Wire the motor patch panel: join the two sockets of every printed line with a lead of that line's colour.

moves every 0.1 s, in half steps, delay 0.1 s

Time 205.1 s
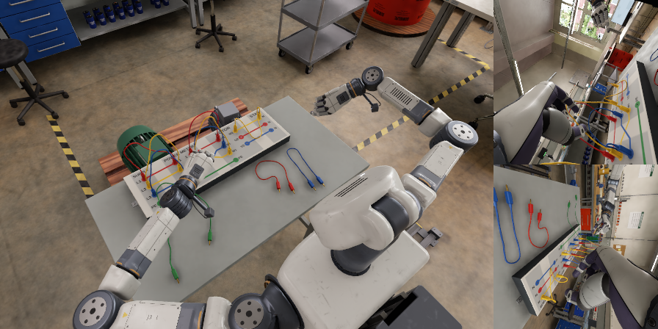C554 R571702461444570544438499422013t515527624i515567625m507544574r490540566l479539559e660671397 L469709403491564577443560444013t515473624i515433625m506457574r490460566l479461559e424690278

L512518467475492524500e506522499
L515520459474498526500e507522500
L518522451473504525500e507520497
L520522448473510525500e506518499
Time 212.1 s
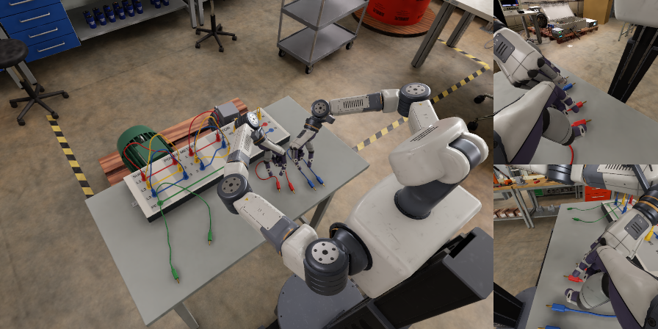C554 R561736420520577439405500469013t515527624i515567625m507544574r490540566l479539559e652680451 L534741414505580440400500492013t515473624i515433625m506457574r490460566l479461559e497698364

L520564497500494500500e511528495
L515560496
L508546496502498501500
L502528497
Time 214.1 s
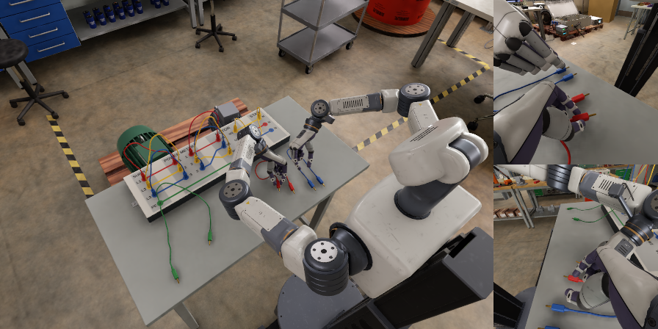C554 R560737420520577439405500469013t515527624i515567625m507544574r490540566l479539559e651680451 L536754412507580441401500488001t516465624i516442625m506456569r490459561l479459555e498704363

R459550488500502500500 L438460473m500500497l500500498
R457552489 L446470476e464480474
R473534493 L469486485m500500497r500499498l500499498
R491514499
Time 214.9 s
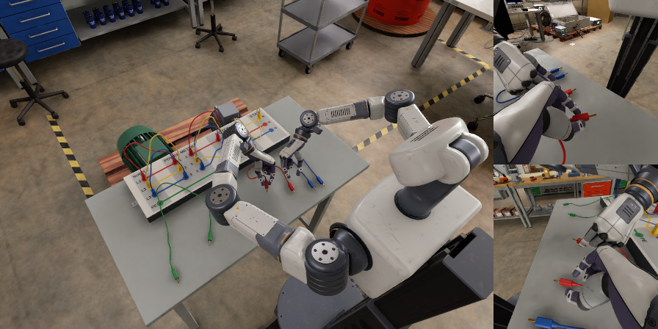C554 R552748417520577439405500469013t515527624i515567625m507544574r490540566l479539559e642687451 L524747406507580441401500488001t516465624i516441625m506456563r490458557l478458551e488700356

Lr500499499
R501502498
R495512489500496500500
R492526480500492500500
R491536474500492500500e475514497
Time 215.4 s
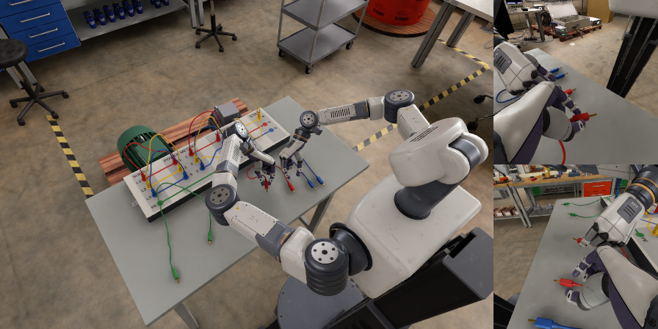C554 R552749416520577439405500468013t515527624i515567625m507544574r490540566l479539559e641688451 L524747406507580440401500488001t516465624i516441625m507455563r490457556l478458551e488700356

R493540475500494500500
R496532485502496501500
R500520493
R500510500
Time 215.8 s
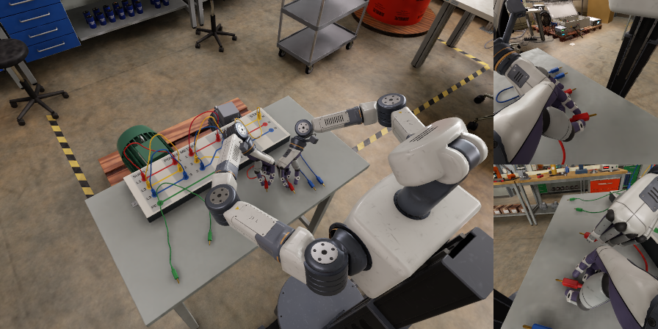C554 R550757412523577440407500464013t515527624i515567625m507544574r490540566l479539559e636692450 L524747406507580441401500488001t516465624i516441625m507455563r490457556l478458551e488700356

R500504500
hold
Rt500504499i501496499
Rt500512497i502488497m500500497r500501498l500500498
Rt501521494i503481494r500500497
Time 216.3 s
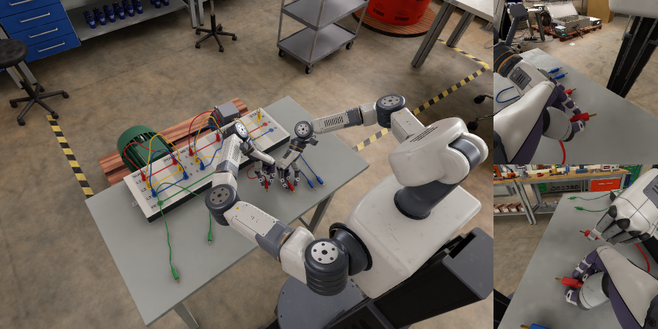C554 R550758411523577440407500464013t516527624i515566625m507544574r490540566l479539559e636692450 L524747406507580441401500488001t516465624i516441625m507455563r490457556l478458551e488700356

Rt502522492i503480492m500500497l501500497
Rt501515495i502486495m500500497r500500497
Rt501507498i501492498m500500497r500500497l501501498
R500496500t500504499i501495499m500500497l500500498
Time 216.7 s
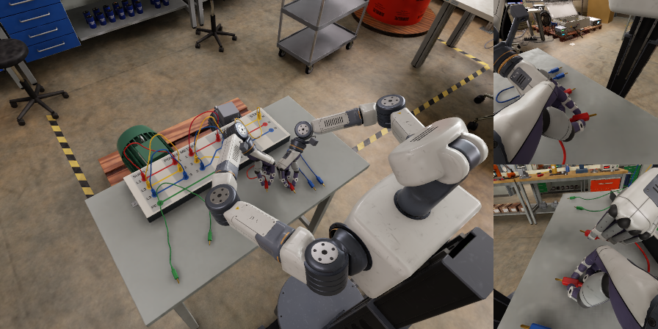C554 R550758411523577440407500464000t516536622i516559623m507544571r491540563l479539556e636692450 L524747406507580440401500488001t516465624i516441625m507455563r490457556l478458551e488700356

R500486500m500500497r499500497l500500498
R502472501t500507499i501492498m500500497l500500498
R505454503m500500497r500501497l500501498
R508444506e514464508
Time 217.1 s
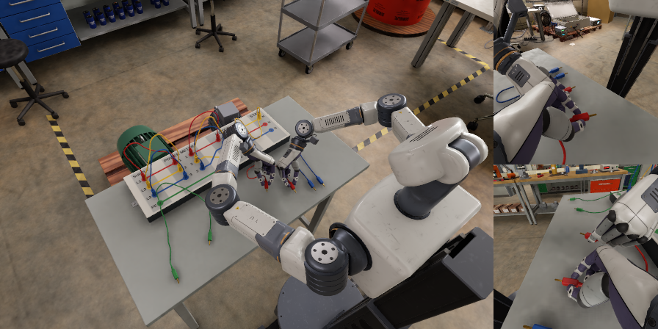C554 R550755412523577440407500464002t515535623i516559624m507544567r490540559l479540554e637691450 L524747406507580440401500488001t516465624i516441625m507455563r490457556l478458551e488700356

R507460505t501509497i501492497m500500497r500501498l500501498e511474505
R503482502 Lt502490497
R500496500498500499500
Ri501491498m500501499r500501499l500501499
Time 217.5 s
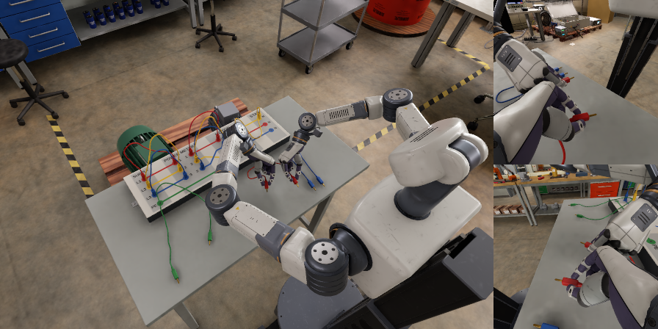C554 R552747412523577441407500464002t515535623i516559624m507544563r490541557l478541552e640686451 L524747406507580441401500488002t516465624i516441625m507455563r490457556l478458551e488700356

R500500500
hold
Ri502490497r499501499
L500498500
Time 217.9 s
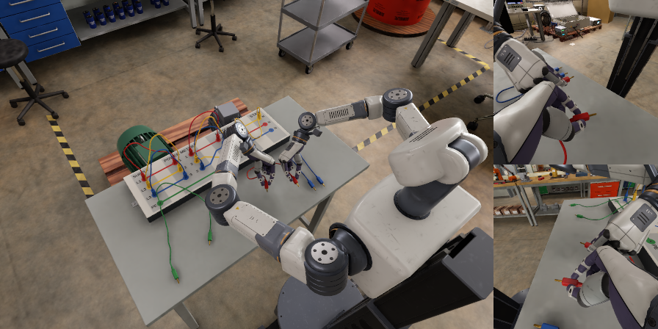C554 R552746413523577440407500464002t515535623i516559625m507545562r490542556l478542551e640686451 L524747406507580441401500488002t517465624i516441625m507455563r490457556l478458551e488700356

R499492504505498503500 L500492500504498501500
R499482509511498505500 L502482501512496504500
R498470516519498511500 L503470502520494510500
R498458523526498516500 L505458503526492511500
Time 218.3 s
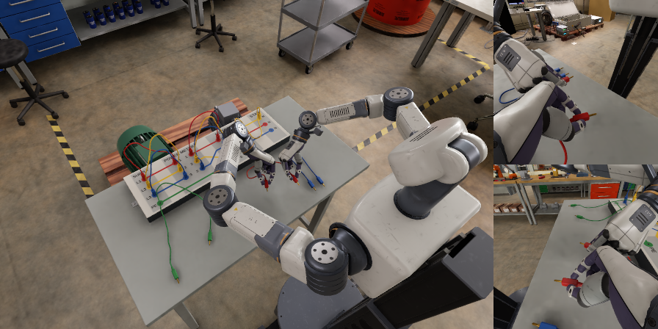C554 R552745413522578442407499463002t515535623i516559625m507545562r490542556l478542551e640685452 L524745407507581442401500487002t517465624i516441625m507455563r490457556l478458551e486699354

R497452528529498518500 L507452505532492510500
R497450528532496518500e520450502 L508448506535490513500
R497450528532496518500e522450501 L507450505535490513500
R497450528532496518500e526458499 L505450506535490513500
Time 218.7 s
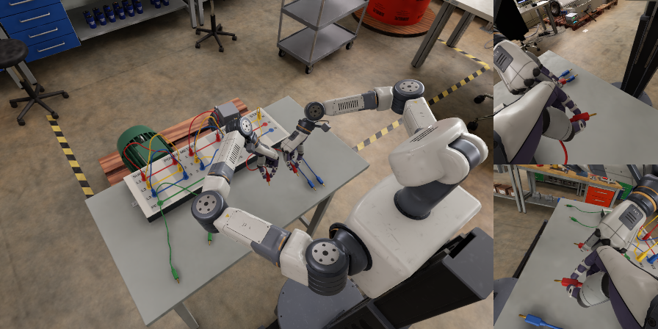C554 R551737419513590459408496461002t515535623i516559625m507545562r490542556l478542551e645676452 L525737408503592461402495481002t517465624i516441625m507455563r490457556l478458551e479694346

R498452530530496519500t502509498r500501500e527466497 L504454508533490512500
R496458534530496519500e522468496 L502458514533490512500
R493470541532496518500 L494470525534492514500
R490482549532496518500 L486482537534492514500e489482485
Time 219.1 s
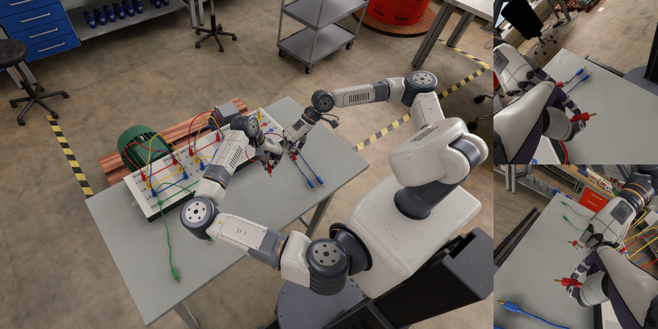C554 R549726427499599484410493456002t516535624i516559625m507545562r490543556l478542551e651668452 L526726412494599489405491470002t517465624i516441625m507455563r490457556l478458551e473689339

R487494557530496519500 L481494548535490513500
R483500562530498519500 L478502555535490513500
R483504562530498519500 L477506557535490513500t501489496i502513495
R485504563532496518500 L475504559535490513500t501486496i502516494
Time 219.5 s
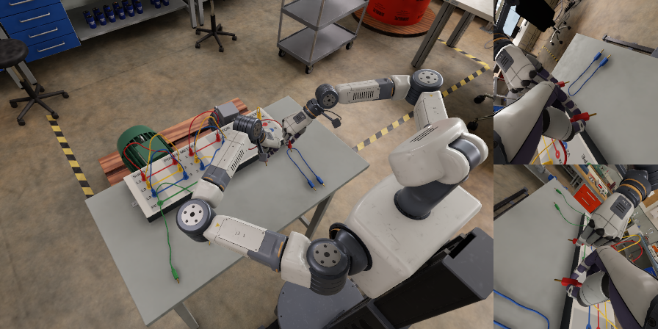C554 R546723440486599508413491452002t516535624i516559625m507545562r490543556l478542551e653666451 L522723422484598515408490461002t517465624i516441625m507455563r490457556l478458551e472687337

R485504563532496518500e506502499 L474504557535492513500t502484495i503518493
R483504562530496519500 L477504557535492513500t502481493i503519492
R482504563532496520500 L475506559537490514500t502478491i504521490
R485506563532498518500 L475506559535490513500t502476490i504523489
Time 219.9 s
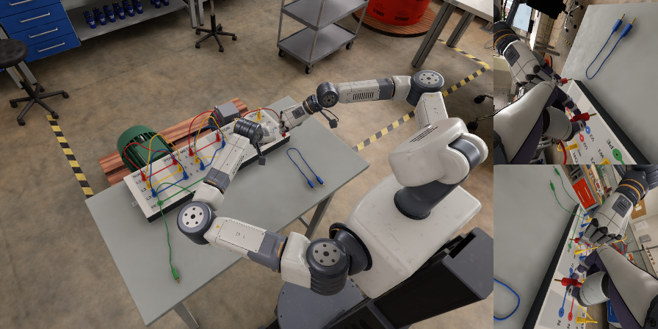C554 R542724453474593527415491448002t516535624i516559625m507545562r490543556l478542551e655668451 L517724434474590535412493454001t517465624i516442625m507455563r490457556l478458551e472690336

R485504563532498518500 L475506559534490514500
R482506563530496519500 L475508559534490514500
R479512564529496518500e492520501 L475514559532492513500i502524489e508518503
R476524561527498517500e483522503 L471524558529492511500e516532509
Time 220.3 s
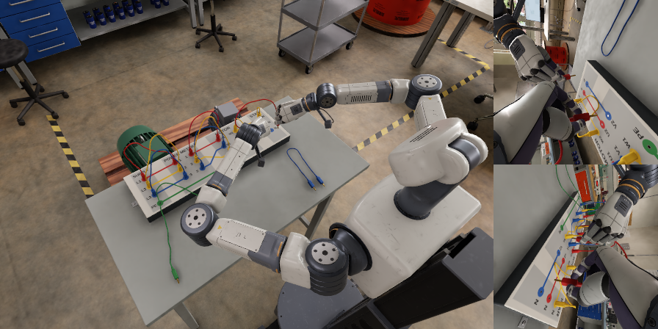C554 R538724469459577548418492443002t516535624i516559625m507545562r490543556l478542551e655672451 L510724449461573556416497445001t517464624i519442625m507455563r490457556l478458551e474695337

R469536554521498512500 L468536556523494509500
R465546549516498509500t502512496i502488495 L467548550518496506500
R469546540510500507500t501509497i501490496 L471546541512496504500
R479540527505500503500t501512496i501488495 L480542528506498502500t504477491
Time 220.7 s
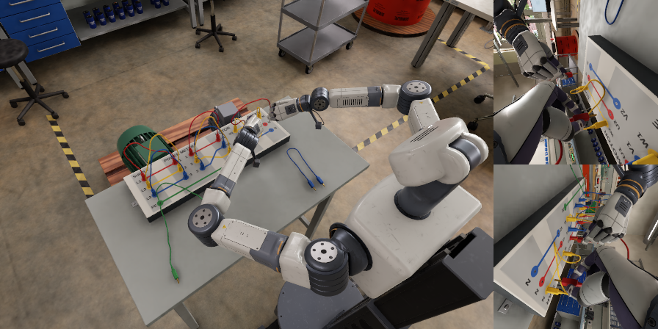C554 R531731482451564559420494441002t516535624i517558625m507545562r490543556l478542551e650679452 L503731462454559566419502442001t516464624i517442625m507455563r490457556l478458551e478702340

R491524513t501510497i501490497 L491526516
R497512505i501491497 L497514505502500501500t503484494i502517493
R499502502502500501500 Lt502491497i501511496r500499499
Rt501509497
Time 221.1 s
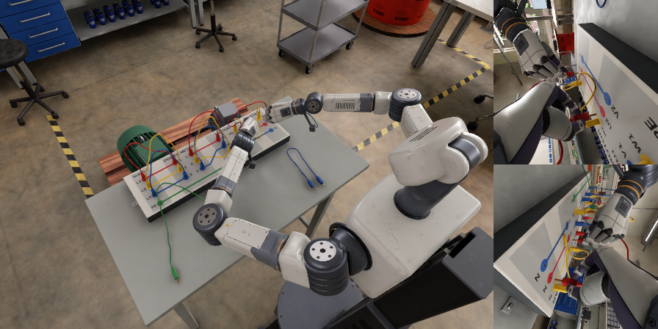C554 R528737486450562560420494440002t516535624i516559625m507545562r490543556l478542551e646686451 L500737466453557567419503441001t517465624i517442625m507455563r490457556l478458551e481705342

Lt501490497
hold
hold
R501502498500500497500 L500502500496500502500
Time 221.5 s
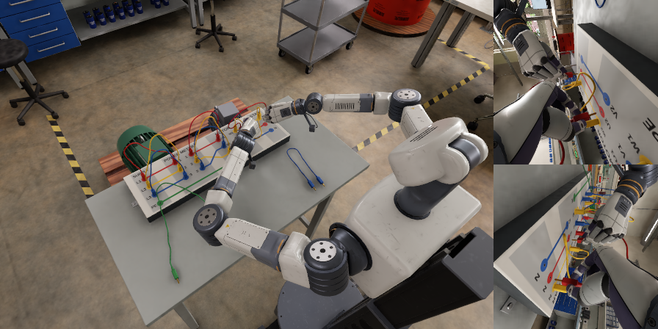C554 R528737486450562561420494440002t516535624i516559625m507545562r490543556l478542551e646686451 L500737466453557567419503441002t518466624i516442625m507455563r490457555l478458551e481705342

R500504497498500496500 L501504498492500504500
R500506497498500496500 L503508500492500504500
R501508498498500496500 L504510498492500504500
R500510500 L501510498
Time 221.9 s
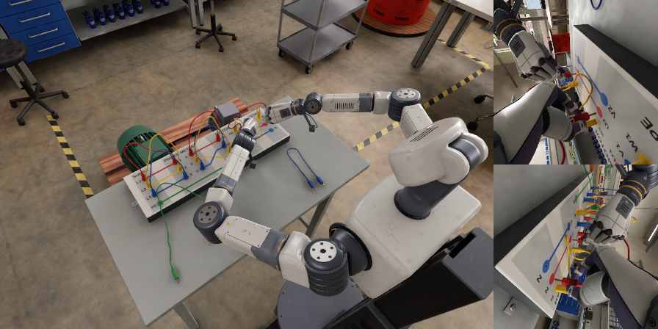C554 R528738485452564560420495440002t516535624i516559625m507545562r490543556l478542551e646686451 L501739466451559564419498441002t518466624i516442625m507455563r490457555l478458551e481704343

R500512500500500497500 L500510500
R500512500 L498512499
R498510499 L498510499
hold
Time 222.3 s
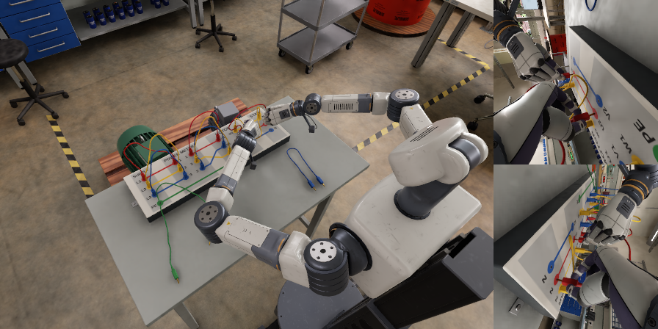C554 R528740485453565560420496441002t516535624i516559625m507545562r490543556l478542551e645686451 L501741466451559564419497441002t518466624i516442625m507455563r490457555l478458551e481704344

hold
hold
hold
Rt502512496i502488495 Lt500488496
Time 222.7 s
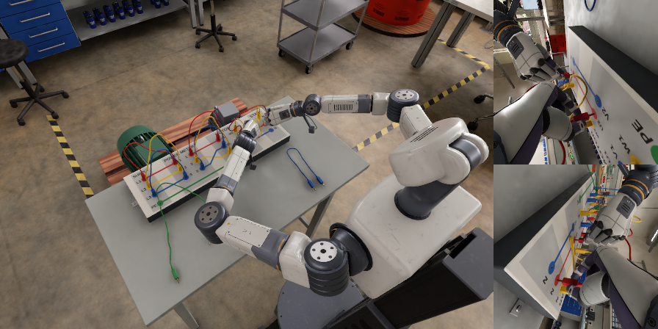C554 R528741485453565560420496440002t515535624i516559625m507545562r490543556l478542551e645687451 L501741466451559564419497441002t517466624i516442625m507455563r490457555l478458551e481704344

R500504503t503519493i504480492m500500501l500500501 L499506502t501481493i503519492m500500501r500500501
R499510504t504527488i505474487 L499510502t502473488i505526487
R499516504t504530486i505470484 L497514500t502477491i504523490
R501522506t504533483i504467481l501500500 L494520501t503474489i505526487m500499500
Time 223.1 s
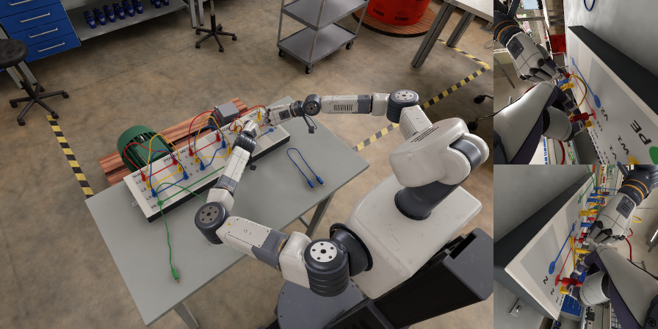C554 R528741485452564560420496440000t515536623i518558625m507545563r490543556l478542551e644687451 L501741465451559564419497441001t517465624i516442625m507455563r490457556l478458551e482705344

R503524507t506532484m500500499 L494526501t504471487i506530485r499500499
R501524508e500512497 L493528500t504467484i506533481
R503528507e497512498 L493530500t504466483i507534480
R501534508e498516496 L492534501
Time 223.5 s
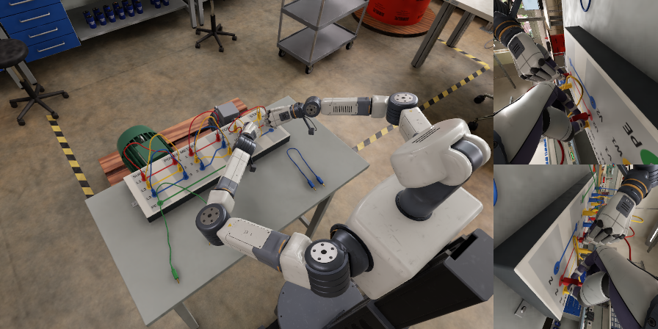C554 R528743485452564560420496440000t514537623i516558624m507545563r490543556l478542551e644690451 L501743465451558565419497441001t516464624i516442625m507455563r490457556l478458551e482706343

R502540511e498520496 L489540502
R503546512t506532484i507468483e499524494 L486546502
R503542512e498518496 L484548501t506466482i507533481
R503542512e497510498 L484548501
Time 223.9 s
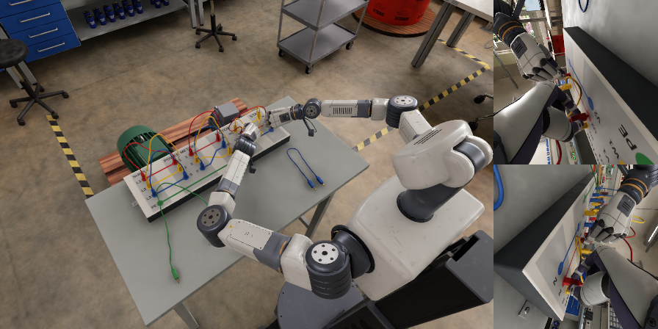C554 R528745485451563560420495440000t512537623i516559625m507545562r490543556l478542551e644692450 L501744465451557566419498442000t513463623i516442625m507455563r489457556l478458551e482707343

R502542511e500510497
Re500512497
hold
hold
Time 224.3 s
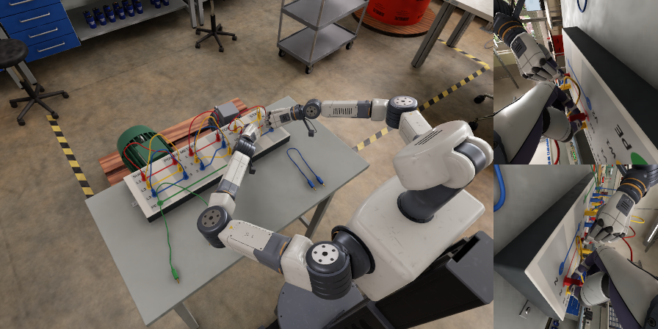C554 R528745485451563561420495440000t511538623i516559625m507545562r490543556l478542551e644693450 L501745465451557566419499441000t511462623i516441625m507455563r489457556l478458551e482707343

hold
R501530508 L489534502
R503522507 L492524501
R501514506 L493514503
R502506501 L496506502
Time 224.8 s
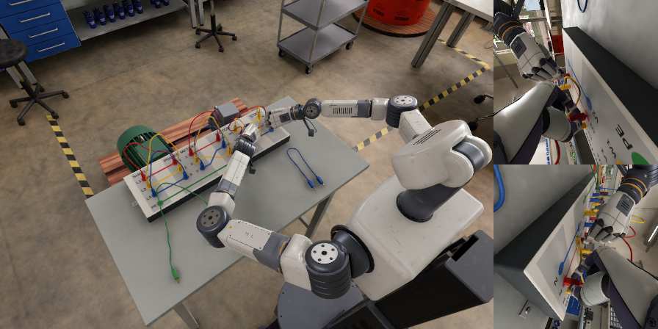C554 R528745485451563560420495440000t512538623i516559625m507545562r490543556l478542551e644692450 L501745465451558566419498441000t511462623i516441625m507455563r489457556l478458551e482707343

R502502501 L497502500
R500498500t505525489i505474488 L498498499t505475489i506527487
R501498498t501509497i501491497 L498496499t501491497i502510497
Rt499499500i500501500 Lt499501500i500499500
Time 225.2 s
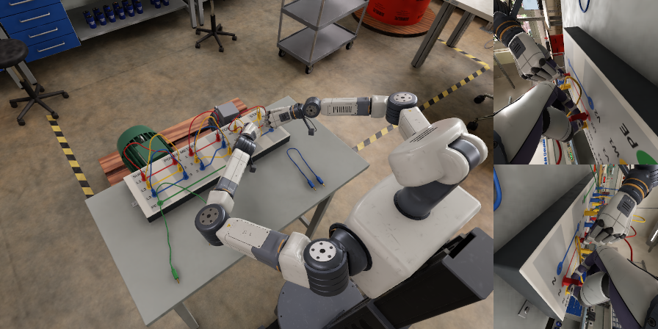C554 R528744485452565560420496440000t513537623i516559625m507545562r490543556l478542551e645689451 L501744465451559564419497441000t513463623i516441625m507455563r489457556l478458551e482706343

Rt499497500i499503500 Lt499503500i500497500
Rt500496500i500504500 Lt499505500i499496500
L500500500t500507500i499495499m500502503r500502504l501502503
Rt500496500m500500501r500499501l500500501 Lt501506501m500501504r500501504l500501503
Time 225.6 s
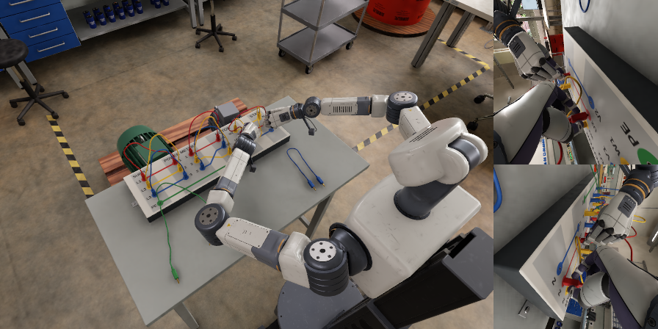C554 R528744485453565560420496440004t512534623i515562625m507545562r490543556l478542551e645689451 L501744465451559564419497441004t513465623i516437626m507455563r489457556l478458551e482706343

Rt501497500m500499505r500498503l500498503 Lt502503501i500499500m500501507r500502507l500501504
R500498500t502497501i500501500m500498507r500497505l501497504 L502498501t502501501m500500504r500500504l500501502
R499484502m499499508r500498506l500499504e498484503 L502486504r500500503l501502504
R498472503m499500504l500500502 L501472506m500500502r500500502
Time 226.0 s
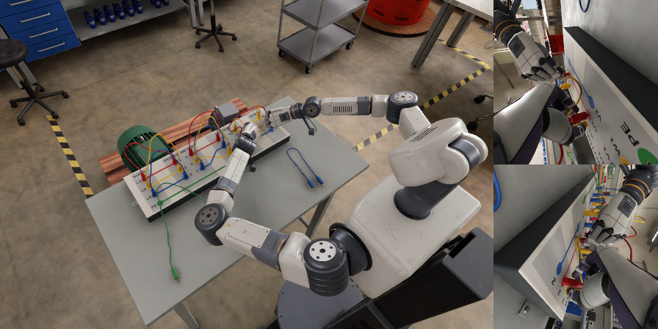C554 R528744485453565560420496440009t513530624i516564625m507544567r490541559l478540554e645689451 L501744465451559564419496441011t514471624i515434625m507456569r490459562l478460555e482706343

R497472505m499501504l500500502 L500472507r500500502l501501503
R496480502t501500500m500500502r500500502 L501480506m500500502r500500502
R497488500m500500502r500500502l501500502 L500490503m499500502
Ri499500500m500500502r500500502 Lm499500502r500501501l500500501
